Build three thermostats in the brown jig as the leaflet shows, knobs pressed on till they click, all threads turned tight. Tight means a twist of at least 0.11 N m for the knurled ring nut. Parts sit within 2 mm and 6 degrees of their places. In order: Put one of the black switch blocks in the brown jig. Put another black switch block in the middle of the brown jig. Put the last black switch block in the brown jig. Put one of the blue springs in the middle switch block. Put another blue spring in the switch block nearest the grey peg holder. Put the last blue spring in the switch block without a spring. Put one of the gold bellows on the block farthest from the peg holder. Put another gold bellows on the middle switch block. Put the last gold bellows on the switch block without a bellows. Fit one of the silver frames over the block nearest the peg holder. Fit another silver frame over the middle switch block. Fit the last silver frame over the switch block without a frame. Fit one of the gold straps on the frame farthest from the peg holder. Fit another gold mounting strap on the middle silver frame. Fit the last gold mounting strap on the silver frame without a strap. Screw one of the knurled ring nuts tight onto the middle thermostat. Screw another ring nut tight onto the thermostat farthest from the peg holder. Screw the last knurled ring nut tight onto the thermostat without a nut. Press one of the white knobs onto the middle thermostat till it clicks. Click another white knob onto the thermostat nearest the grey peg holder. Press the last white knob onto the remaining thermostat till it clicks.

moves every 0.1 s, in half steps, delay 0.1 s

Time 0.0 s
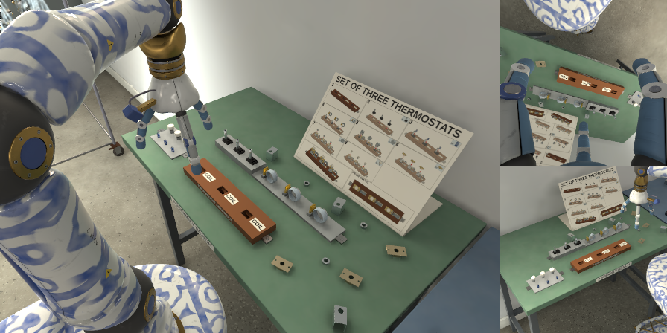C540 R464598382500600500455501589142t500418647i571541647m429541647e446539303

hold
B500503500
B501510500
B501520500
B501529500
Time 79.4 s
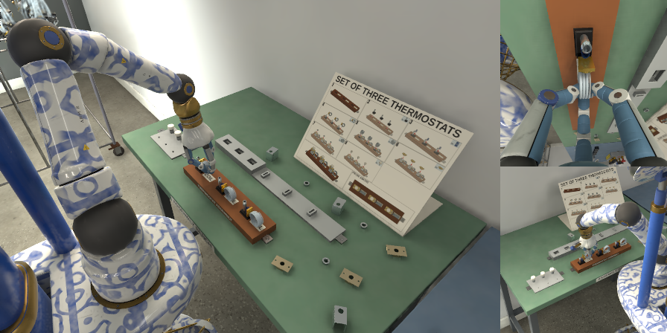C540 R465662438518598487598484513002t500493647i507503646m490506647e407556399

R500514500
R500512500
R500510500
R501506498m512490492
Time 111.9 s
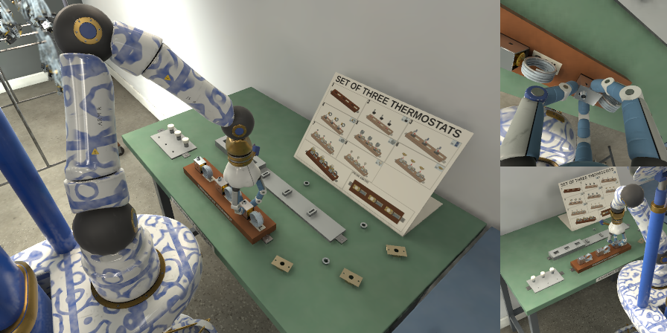C540 R492664404502600497561497421023t500483645i518510646m483510646e430549394

hold
hold
R500502500
R500504500t500504498i489496495m511496495
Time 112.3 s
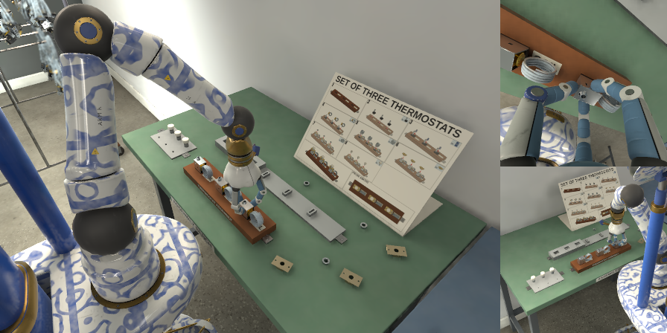C540 R492664404502600497561497421023t500483645i518510646m483510646e430549394

Rt500501500i496499499m504499499
Rt500499500i501500500m499500500
Rt500499500i501501500m499501500
Rt500498500i501501500m499501500
Rt500498500i501501500m498501500
Rt500494500i504503500m496503500
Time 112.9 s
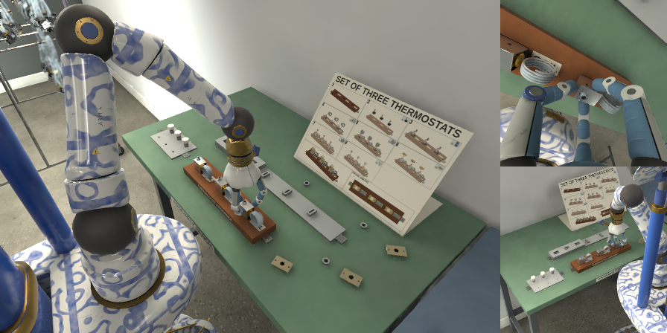C540 R492665404502600497561497421028t500480645i521511646m480511646e430549394

Rt500494501m496503500
Rt500495501m497502500
Rt500497500
Rt500498500
hold
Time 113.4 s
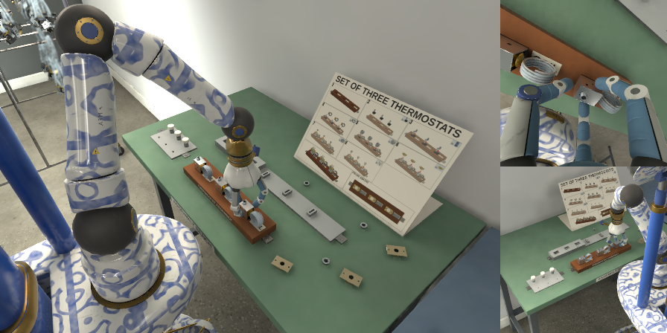C540 R492665404502600497561497421039t500473646i524514646m477514646e430549394

hold
R500482500
R500464500
R500458500503500503500
R501464498505502504500
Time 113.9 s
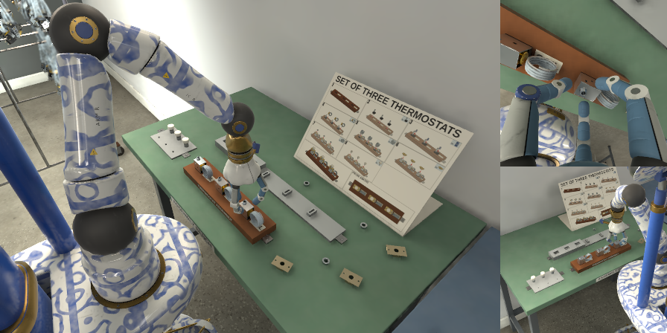C540 R492660404502600498561497421039t500473646i524514646m476514646e428547390

R501478498
R500492500502500501500
hold
hold
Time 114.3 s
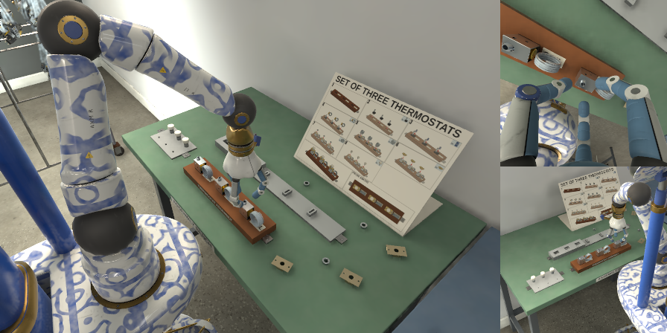C540 R492656404500600500560500420039t500473646i524514646m477514646e428546387

Rt500499501m499500501
Rt500492503i507504503m493504503
Rt500475505i522513505m478512505
Rt500460502i536521502m463521502
Rt500460498i538522497m462522497
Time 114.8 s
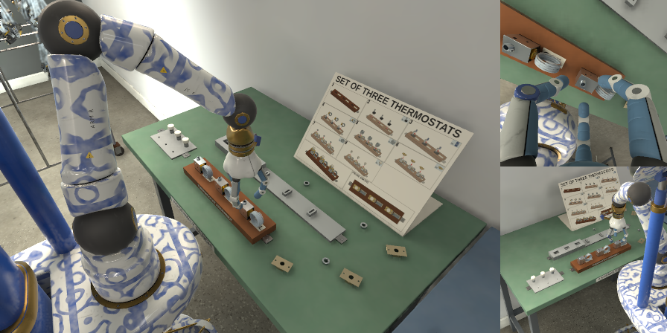C540 R492656404500600500560500420072t500455651i538522651m462522651e428546387

Rt500470495i526515495m473515495
Rt500485496
Rm495503498
hold
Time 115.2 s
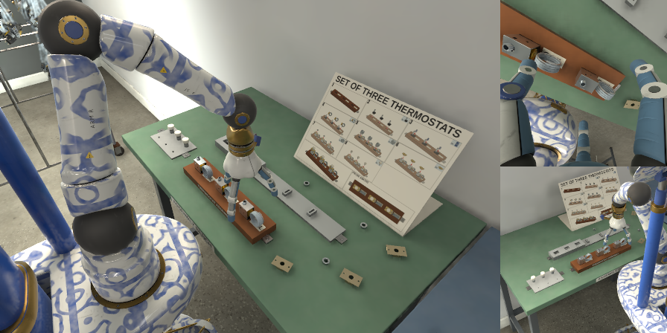C540 R492656404500600500560500420142t500419647i570540647m430540647e428546387

hold
R500486500t500506500i498499500m502499500
R500468500t500514500i493496500m507496500
R500450500i490494500m510494500e478490473
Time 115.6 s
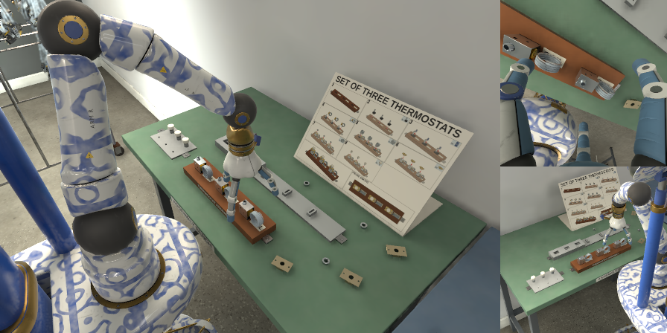C540 R492654404500600500560500420142t500422647i569540647m431540647e427545385

R499438502t500509500i490494500m510494500e475490471
R499428502t500506500i491495500m510494500e472490471
R498424499500500500500i490495500m510494500
R500424494t500504500i490495500m510494500
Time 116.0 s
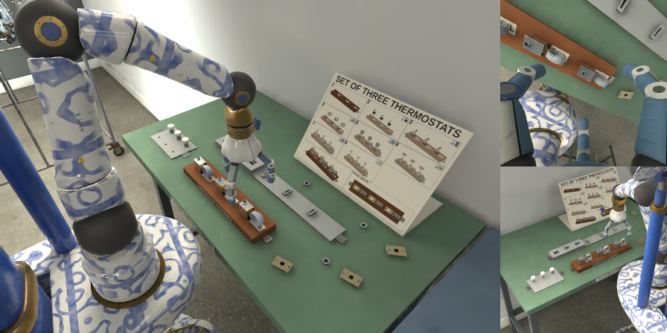C540 R492640404500600500560500420114t500435647i556532647m444532647e422543379

R497426485t500505500i490494500m510494500
R496438465500498500500t500507500i490494500m510494500
R496456446t500508500i490494500m510494500
R498480432500496503500t500508500i490494496m510494496
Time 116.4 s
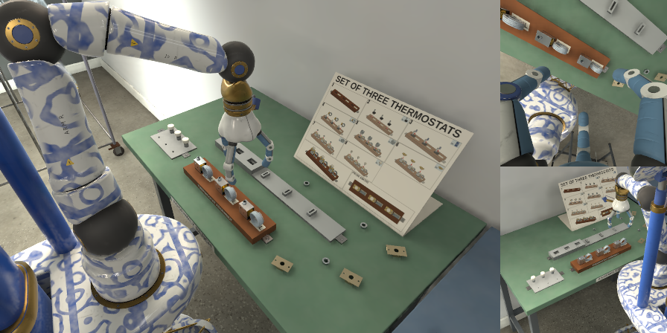C540 R491626398500600501561501421090t500442647i544526647m456525647e414544378

R503502426500494506500t500508500i490494492m510494492
R516516427503492508500t500508500i489494488m511494488
R526526433506488511500t500510498i490494490m510495490e558480452
R538536441508484512500t500512492i497498494m503498494
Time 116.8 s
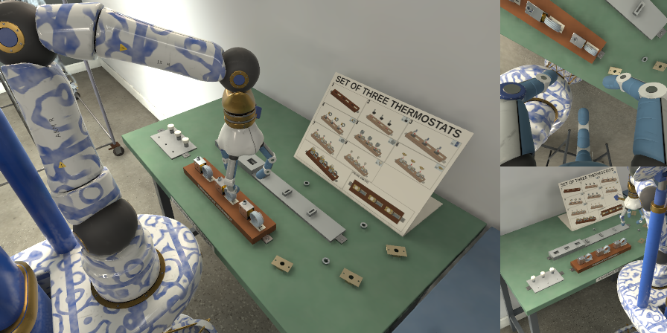C540 R493627383495600504565506424062t500452647i530517637m470517637e420541372

R546542447509482514500t500512489i497498497m503498497
R551544457512480513500t500512489
R551546462512480513500t500507497i498499499m502499499
R547550467514482512500t500501502i495497498m505497498
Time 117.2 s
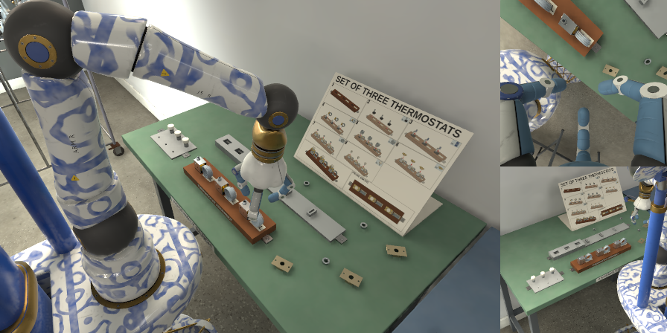C540 R503636373483598511574520435045t500469635i526515632m474515632e444540349

R543558471512484510500t500497500i499500500m501500500
R535566478509486508500t500501497i501500501
R527568484507490504500i502501501
R515572492504496501500t500502499i497498499m503498499
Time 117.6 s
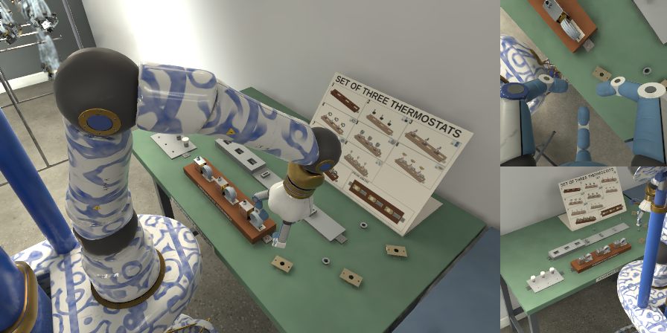C540 R511649368474595517578531446042t500469634i524514632m476514632e463549331

R507574495502498501500t500500499i501500500m499500500e548538460
R503568497500500500500t500501499i501501500e540536466
R501560498m498501501
R500544500
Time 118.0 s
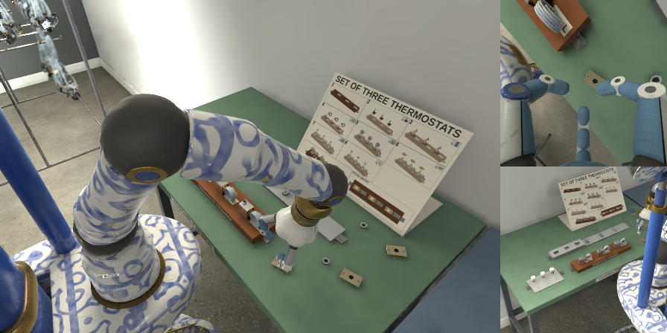C540 R513665367472594518579533448042t500470633i525514632m476514632e473557324

R499530502e516516488
hold
R500504500
hold
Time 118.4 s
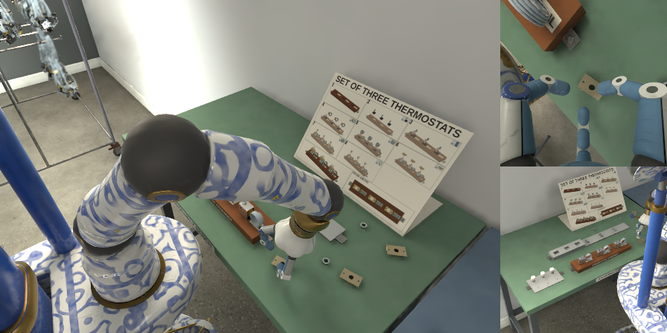C540 R513671367473595518579533448042t500471632i525515632m475514633e475559323

hold
R496508505500498500500
R493520508
R493528508500498500500
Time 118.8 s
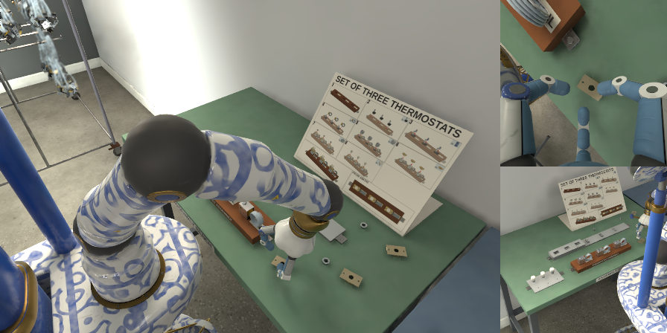C540 R512672368473595518579533449042t500471632i525515632m475514633e476560323

R496532505e519520490
R499528502e517522483
R500520500e512518484
hold
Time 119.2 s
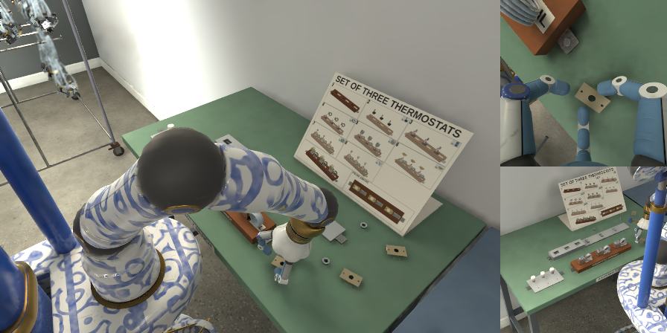C540 R511678368472595517580533449042t500471632i525515632m475514633e480564320

R500502500
hold
Rt500504500i498499500m502499500
Rt500506500i496498500m504498500
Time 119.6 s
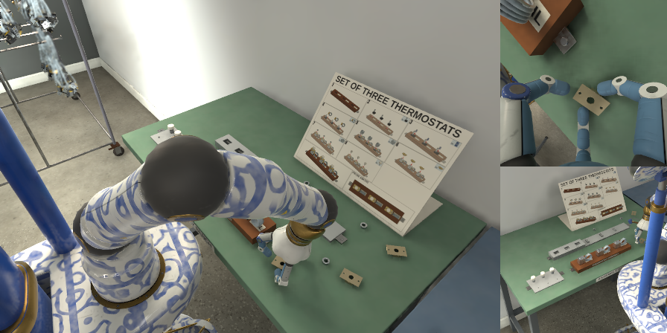C540 R511679368473595517580532449041t500472632i525514632m476514632e480564320

hold
Rt500503500i496498500m504498500
Rt500499500i499499500m501500500
Rt500500499i497498499m503499499
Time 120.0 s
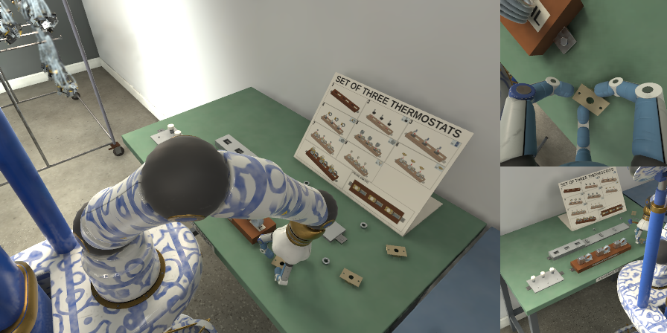C540 R511679368473595517580532449032t500477632i521512632m479512632e480564320

Rt500501499i497498498m503499498
Rt500503499i495498498m505498498
hold
hold
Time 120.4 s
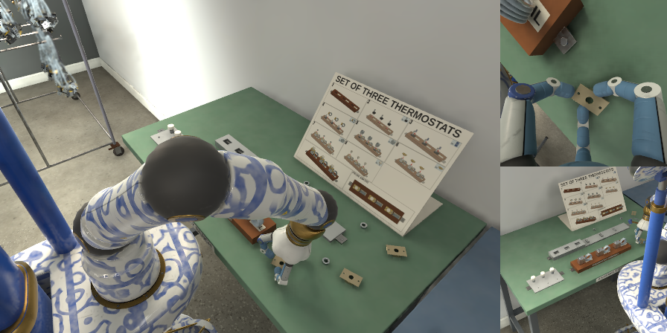C540 R511679368473595517580532449030t500478631i521511632m479510632e480564320

hold
hold
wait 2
R500490500
R497480500
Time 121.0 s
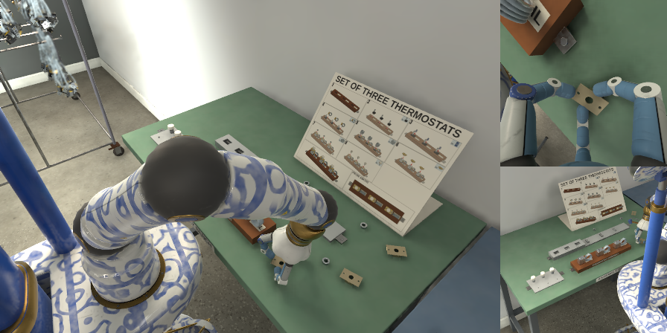C540 R511678368473595517580532449029t500479631i521511632m479510632e480564320

R489470506500504500500
R478464516500508500500
R458454530498516499500
R441448544500526497500
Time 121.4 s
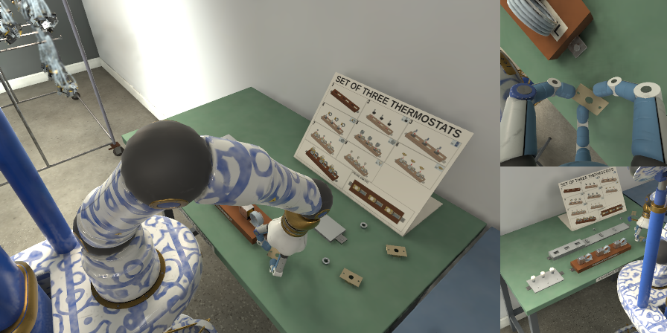C540 R506670372475595518576531444029t500479631i521511632m479510632e472557323

R432448554500530497500
R432452563501530498500
R442460576500526500500
R457468590502520501500
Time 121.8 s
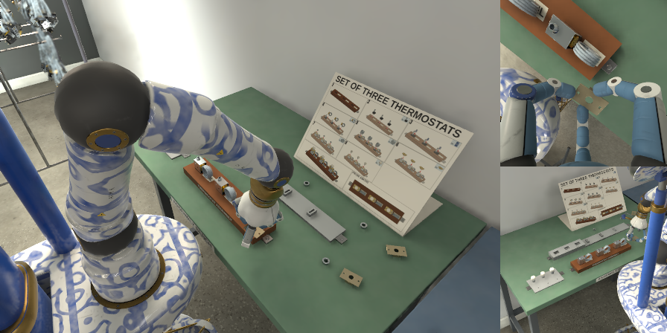C540 R493660385482596522563529428029t500479631i521511632m479510632e456545334

R479480598502512501500
R495490594503506500500
R501502575504504501500
R501508548
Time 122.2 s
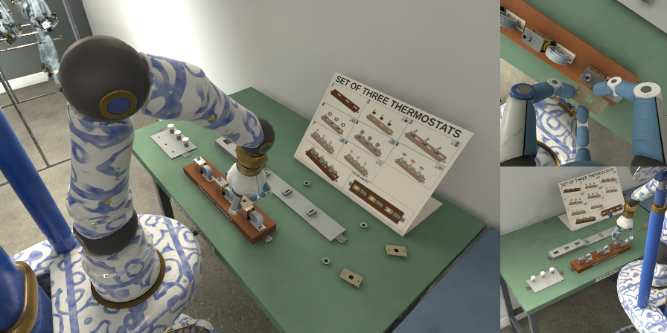C540 R490658404483596523559529424029t500479631i521511632m479510632e459545342

R502508523
hold
hold
R500498500
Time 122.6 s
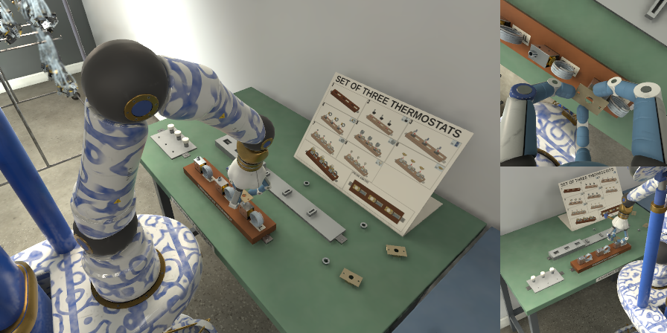C540 R490659406482595524558530424029t500479631i521511632m479510632e462546343

R500500500
R500508500
R501516498502502501500
R501520498
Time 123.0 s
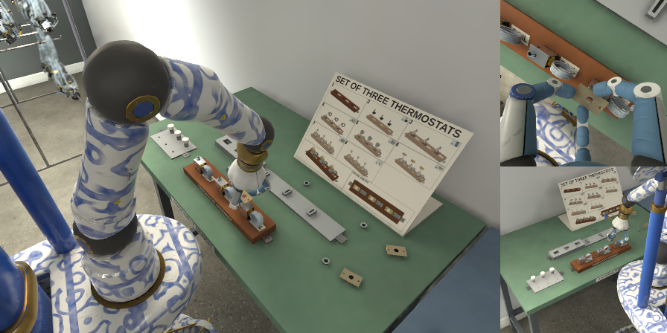C540 R490661406482595525558530424029t500479631i521511632m479510632e463547342

R500518497
R498510499
hold
hold
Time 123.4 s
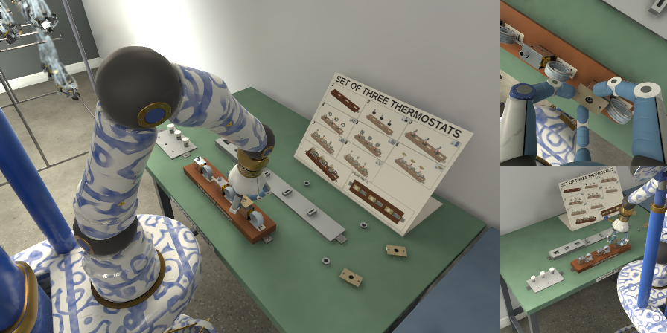C540 R490663406482595525557531424029t500479631i521511632m479510632e465548342

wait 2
R500500500499498502500
R500502500497498503500
R502504501
R500504500
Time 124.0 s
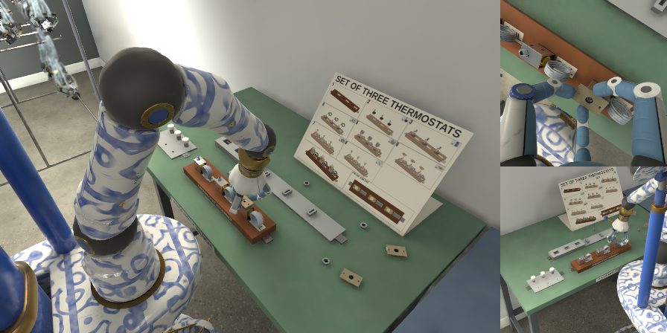C540 R490664406481595523558530424029t500479631i521511632m479510632e467548342

R500504500
R500504500
hold
hold
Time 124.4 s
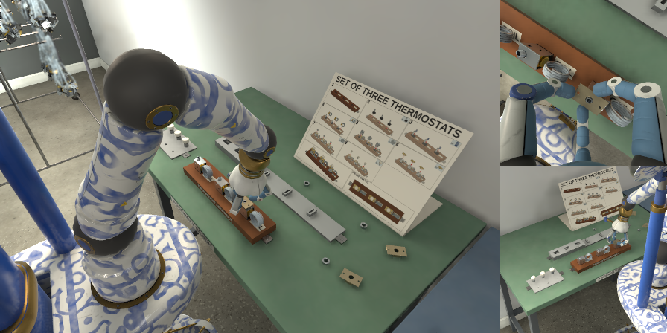C540 R490664406481595524558530424029t500479631i521511632m479510632e468549342

R500500500
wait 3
R500506500
R500512500
Rt500498500i497500499m503500499
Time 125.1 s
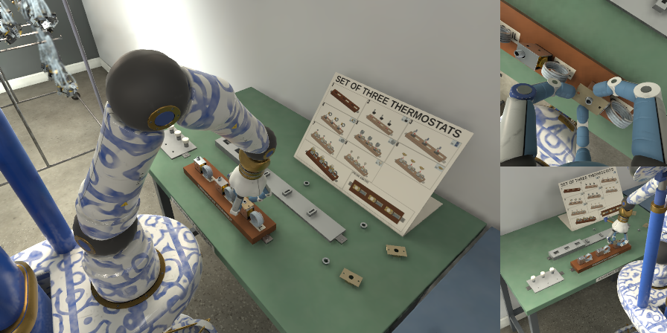C540 R490666406481595523558530424029t500479631i521511632m479510632e469549342

Rt500495501i501502500m499502500
Rt500494502i503503501m497504501
Rt500495501i503503501m496504501
hold
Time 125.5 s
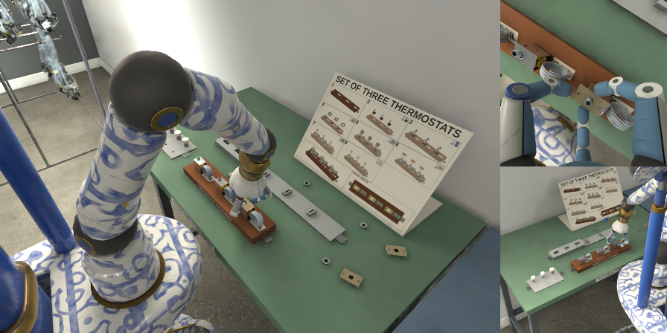C540 R490666406481595523558530424037t500473633i523513633m477513632e469549343

Rt500499500
hold
R500500500
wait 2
R501480496
R502458494
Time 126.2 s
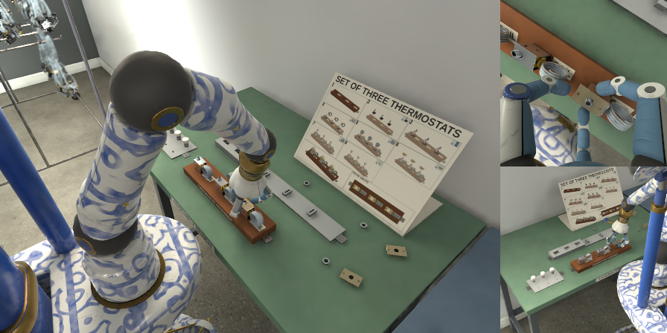C540 R490665406481595524558530424040t500472633i524514633m475514633e467549342

R501434496e444474504
R501418498e426470512
R499412502e422472520
R499412502
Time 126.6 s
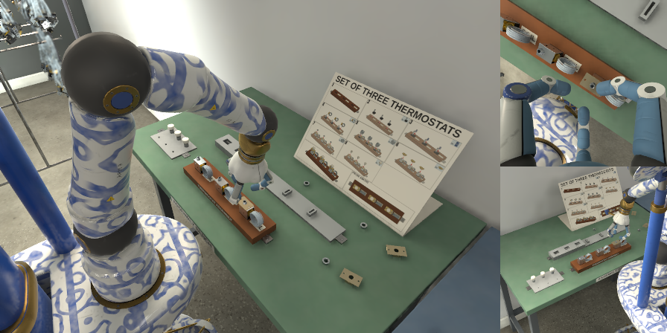C540 R490648405482595524558530424040t500472633i524514633m475514633e452542345

R500432500
R498454499
R498476499
hold
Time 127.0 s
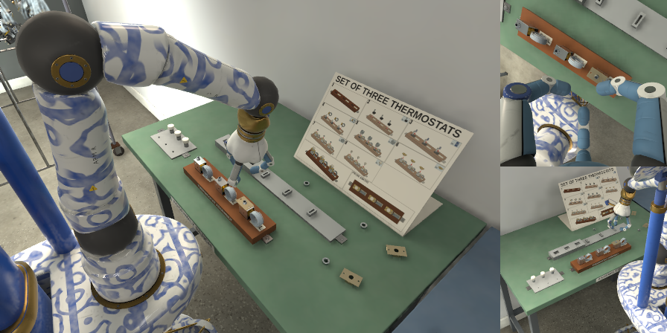C540 R490637405481595524558530424040t500472633i524514633m475514633e442540351

hold
hold
R499500502500498500500
R500498500501494498500
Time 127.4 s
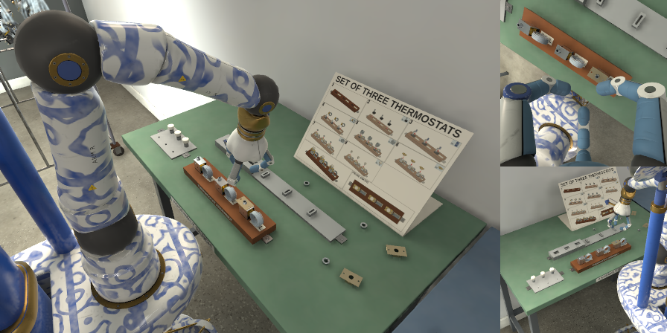C540 R490637405481595524558530424040t500472633i524514633m475514633e442540350

R500496500501488496500
R500496500499478492500
R500496500501470487500e490498502
R500494500502462486500e486498504
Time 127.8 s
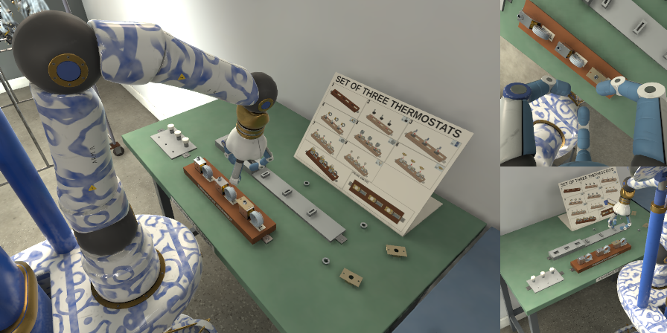C540 R491636405483596522571527435040t500472633i524514633m475514633e441540350

R497494500500454484500e488498505
R499494502500446482500e486498507
R500494500500440482500e485498508
R500496500499436483500e485498511
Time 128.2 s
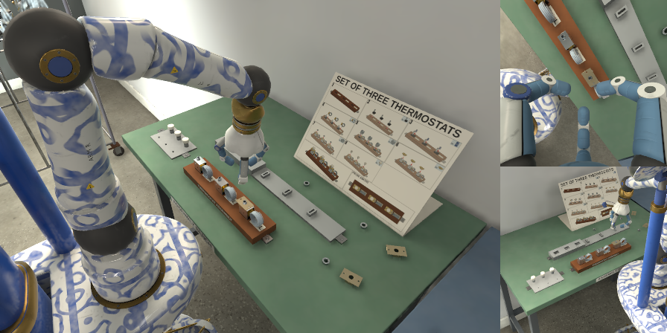C540 R490635405489598517593516468040t500472633i524514633m475514633e438539351

R499498502496434483500e487498512
R499502502494432482500e488498514
R497504500495430485500
R499504502495432488500e493500515
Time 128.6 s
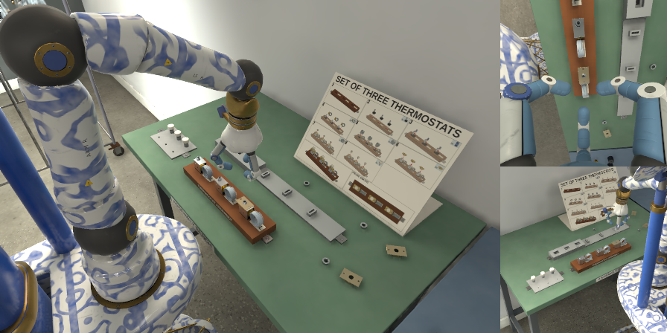C540 R491635405495599510598503518040t500472633i524514633m475514633e436539354

R499504502494434489500
R499506502492440491500
R497506503494444495500
R499506502493450496500
